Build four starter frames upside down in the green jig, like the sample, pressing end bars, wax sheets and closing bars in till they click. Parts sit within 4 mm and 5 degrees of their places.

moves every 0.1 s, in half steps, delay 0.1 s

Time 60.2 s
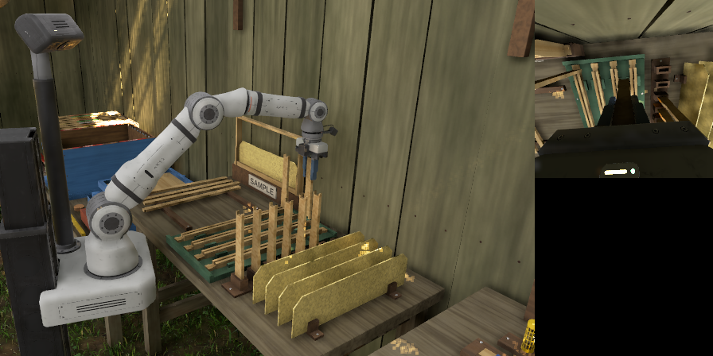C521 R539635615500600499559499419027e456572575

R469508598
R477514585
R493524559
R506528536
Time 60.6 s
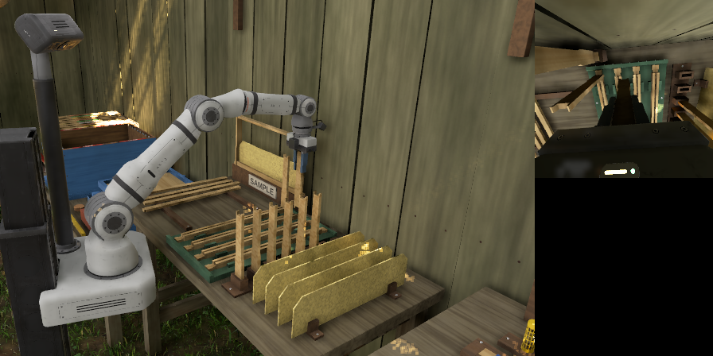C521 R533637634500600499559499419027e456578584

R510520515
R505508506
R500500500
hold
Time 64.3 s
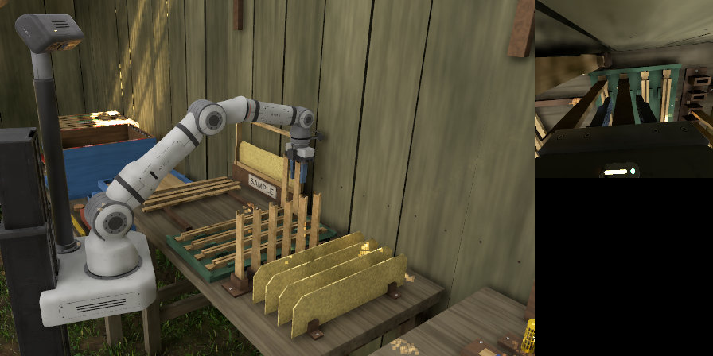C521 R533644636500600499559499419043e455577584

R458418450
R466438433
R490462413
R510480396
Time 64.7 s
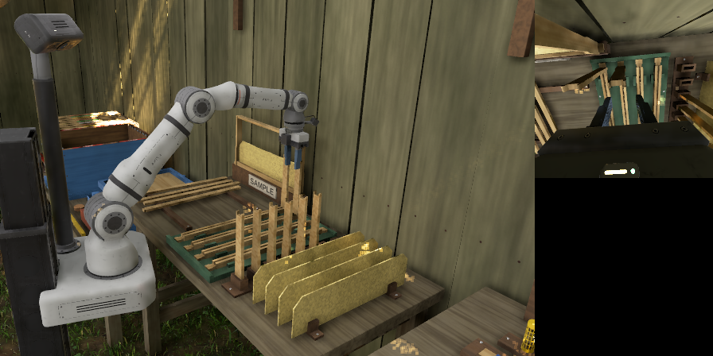C521 R526630626501600500559499419043e447565575

R523492385
R527496384
R527496384
R527496384
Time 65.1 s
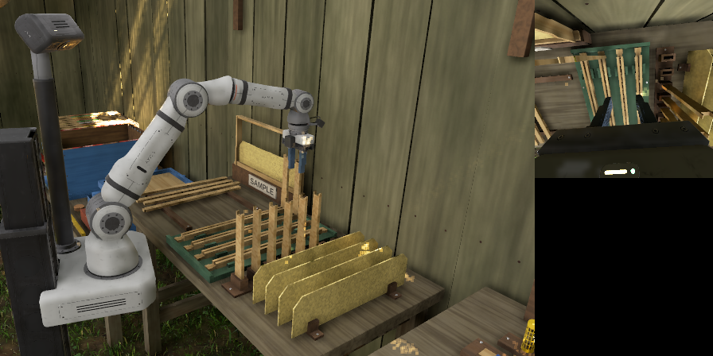C521 R530628603500600500559500419043e446561564

R527496384
R527494384
R525496386
R524496393
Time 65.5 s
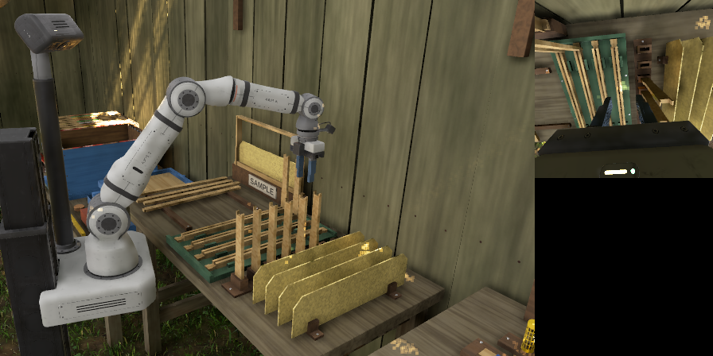C521 R536627577500600500559500419043e447559555

R519496415
R516498442
R507500471
R503500488
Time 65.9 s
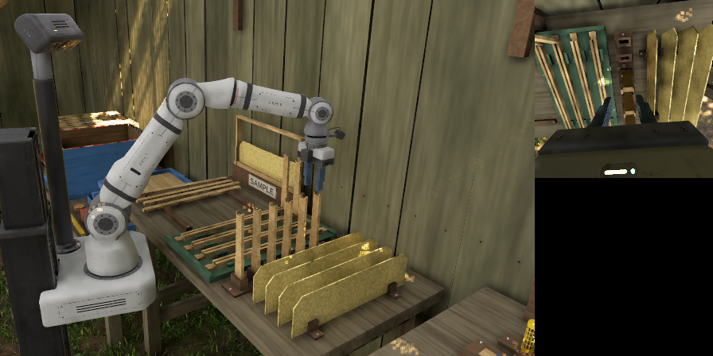C521 R539626565500600500559500419043e448559550

hold
hold
hold
R507516505
R513534509
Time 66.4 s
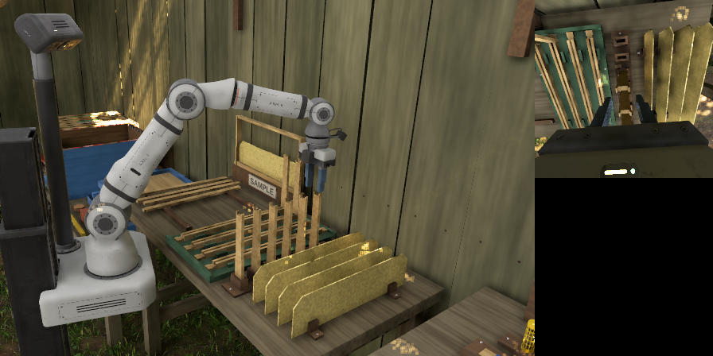C521 R539626564500600499559500419043e448560550

R515558510
R513572511
R509580507
R504578504
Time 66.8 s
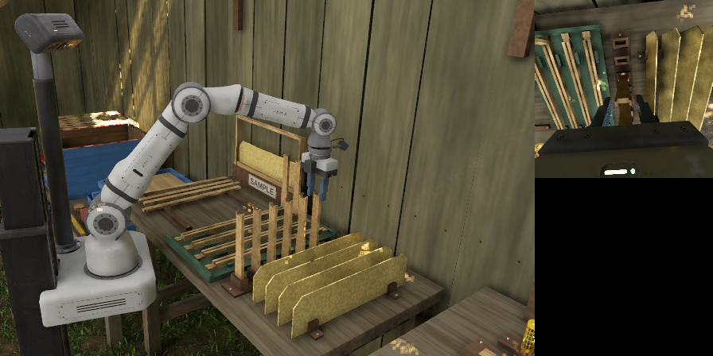C521 R542638566500600499559500419043e453563551

R500564500
R498544498
R500524498
hold
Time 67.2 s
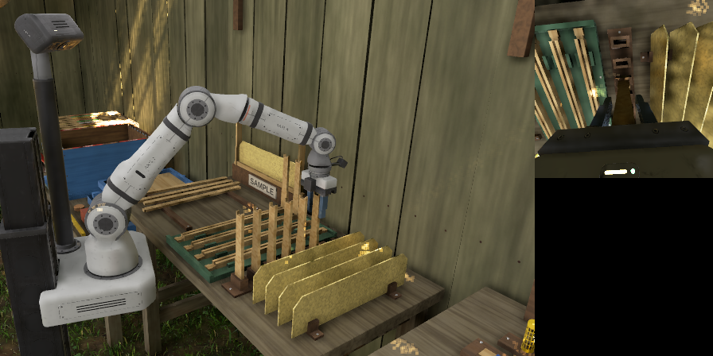C521 R542650566500600499559500419043e455565552

hold
R500498500500500500460
R500498500500500500460
R500500500500500500461
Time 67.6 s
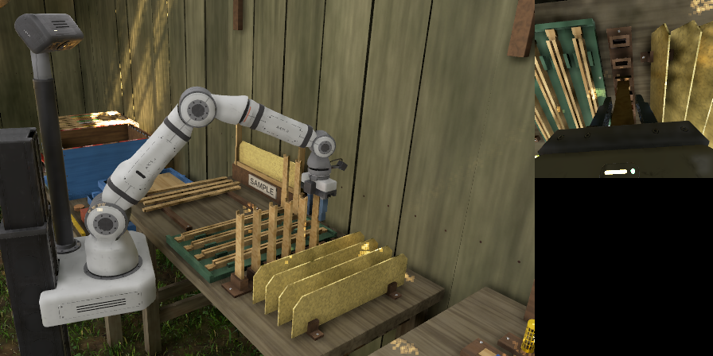C521 R542651566500600499559500419030e455565552

hold
hold
hold
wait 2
R500476500
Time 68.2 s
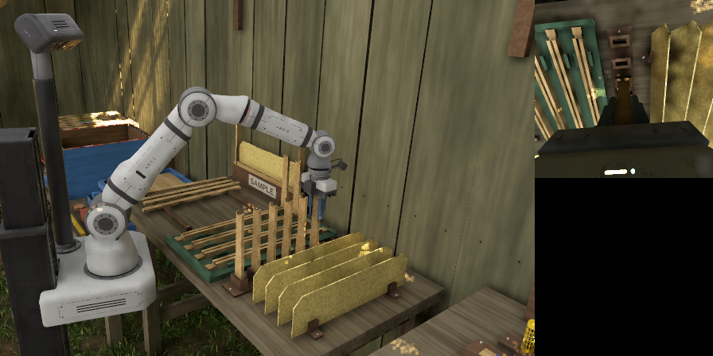C521 R542651566500600500559500419027e455565552

R500454502
R499430508
R498426516
R499442544
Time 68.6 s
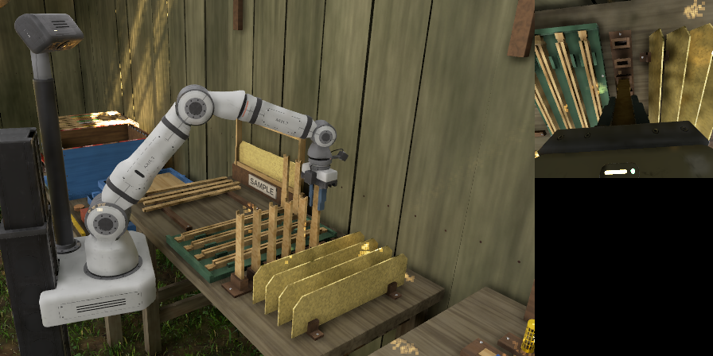C521 R542639567500600499559500419027e453563552

R498466573
R499490599
R498498609
R499502615
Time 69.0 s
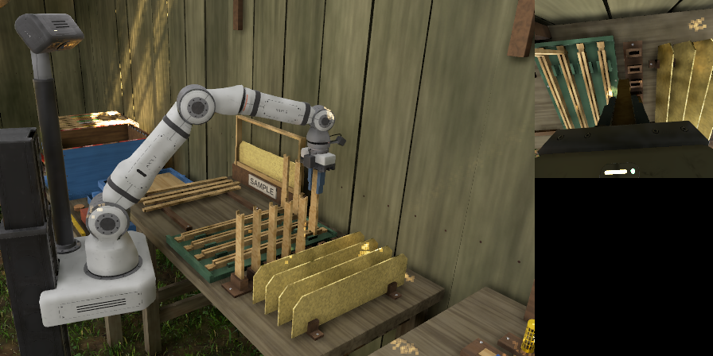C521 R542635585500600499559499419027e454565559

R499500617
R499502617
R499502615
R502508608
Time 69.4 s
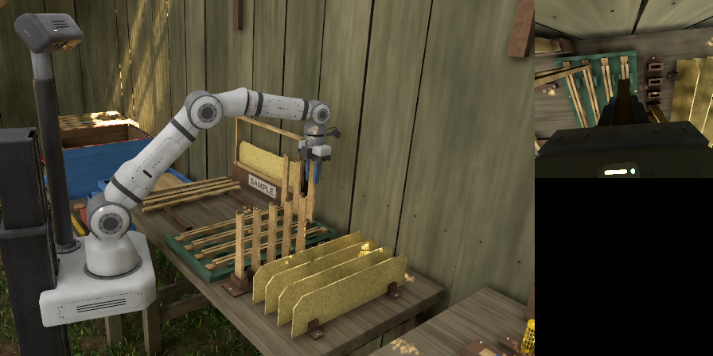C521 R542635608500600499559499419027e457572570

R505514596
R511524565
R514528539
R512520515
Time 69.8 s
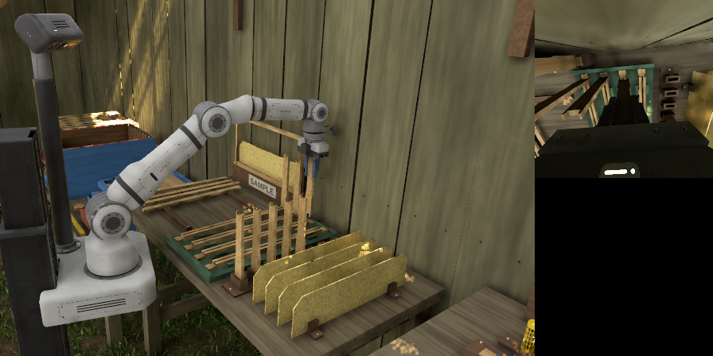C521 R544640623500600499559499419027e462581579

hold
hold
hold
hold
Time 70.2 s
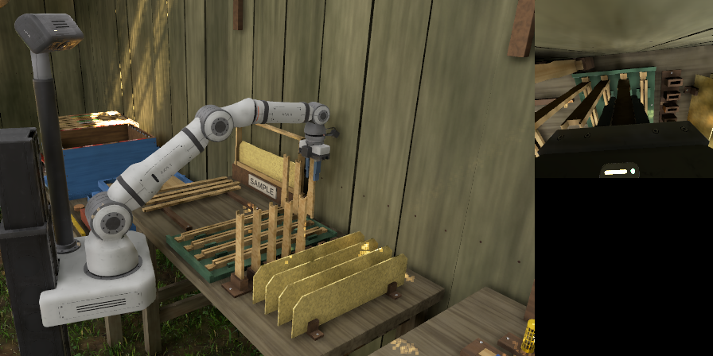C521 R545640623500600499559499419027e463582579

R500502500
R498512500
R498524498
R496522496
R493514495
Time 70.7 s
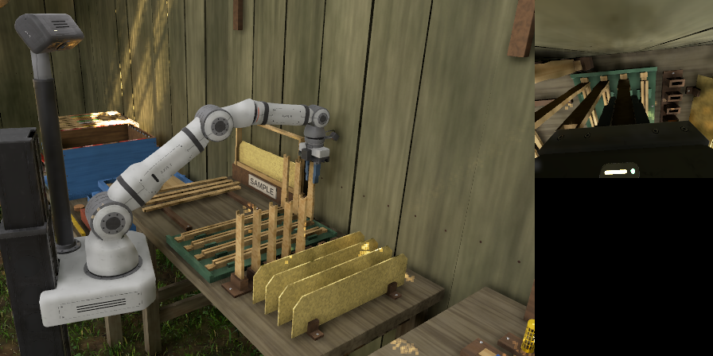C521 R544644623500600499559499419027e462582579

R491508495
R494506497
R496508496
R498510498
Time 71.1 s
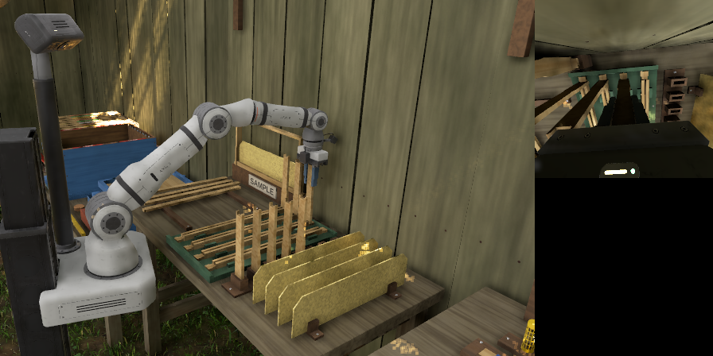C521 R543646622500600500559499419027e461580578

R500514500
R502516502
R502516502
R502516502
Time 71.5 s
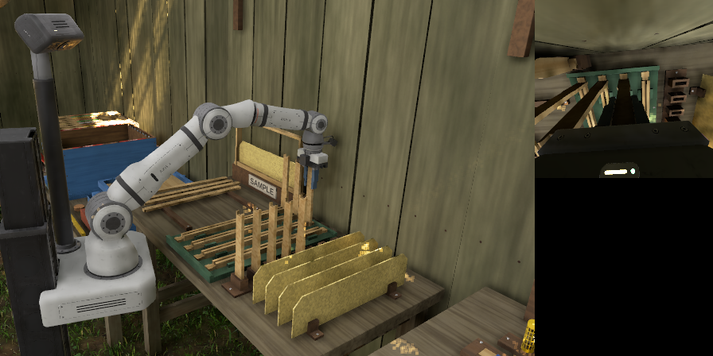C521 R543648622500600499559499419027e462581579

R502520502
R502526502
R502528502
R502530502
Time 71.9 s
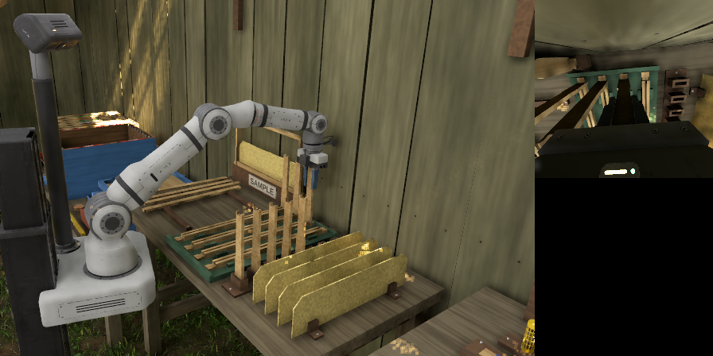C521 R543648622500600499559499419027e462581579

R502530500
R502532500
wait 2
R502522500500500500516
R502516500
R500514500
R500510500
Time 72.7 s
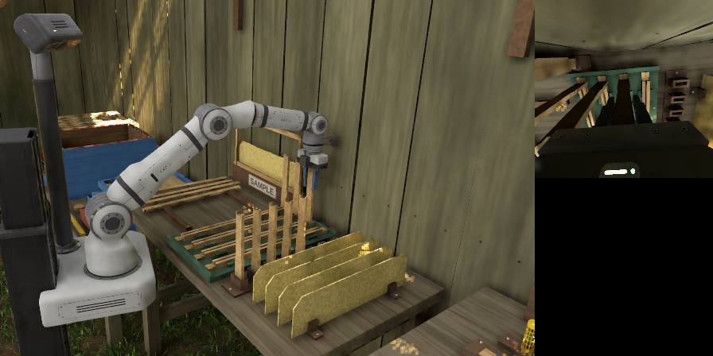C521 R543648622500600499559499419041e462581579

hold
hold
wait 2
R500490500
R498468498
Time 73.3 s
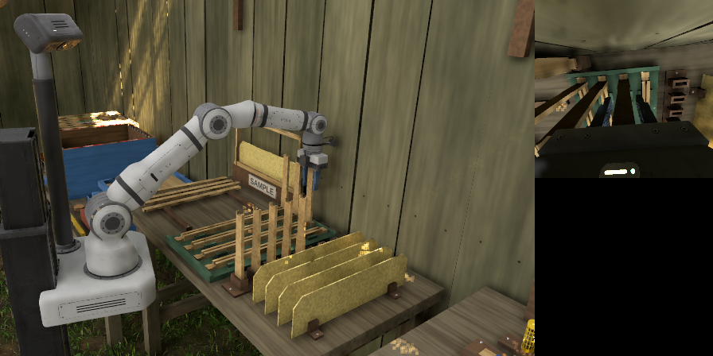C521 R543648622500600499559499419043e462581579

R487436491
R471418477
R457420459
R453434443
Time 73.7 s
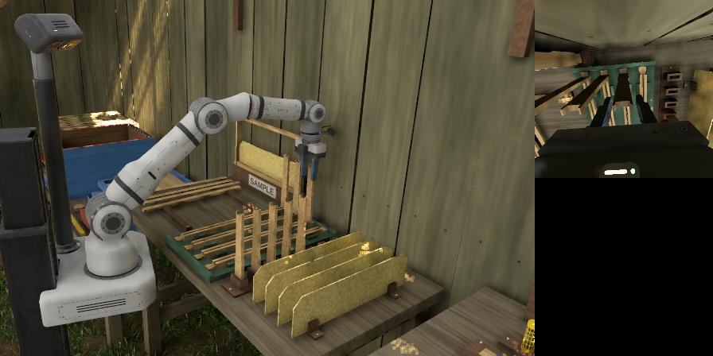C521 R539634618500600500559499419043e456573575

R461454422
R475474404
R484490393
R488494391
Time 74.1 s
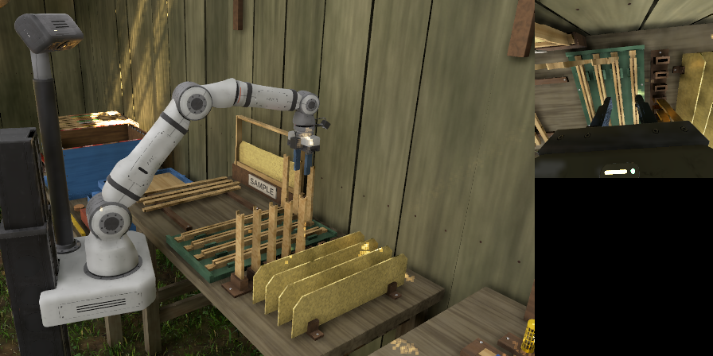C521 R533628601500600500559500419043e447562564

R488494391
R489494388
R489496388
R490496390
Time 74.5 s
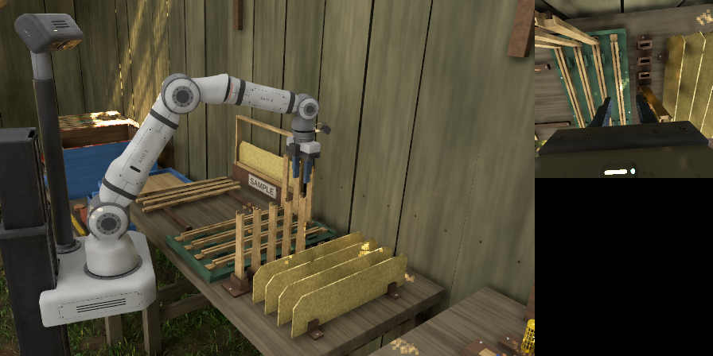C521 R530627578500600500559500419043e441556554

R488496397
R489496403
R491496422
R496498446
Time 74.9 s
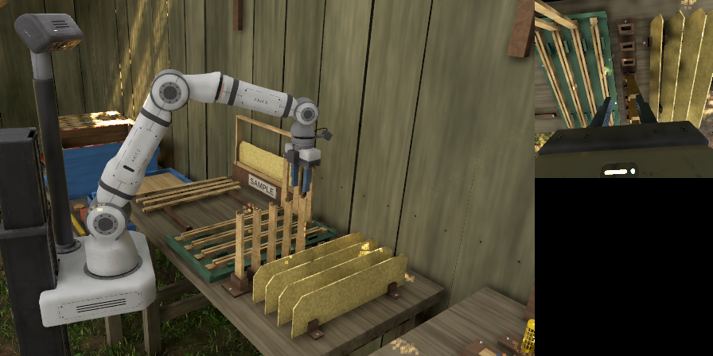C521 R528626559500600500559500419043e437553547

R497498474
R499498490
hold
hold
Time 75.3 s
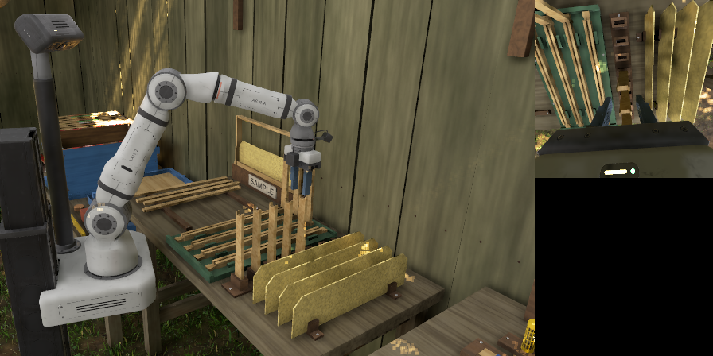C521 R528626556500600500559500419043e437552546

hold
R507516505
R513536509
R515560510
R513574511
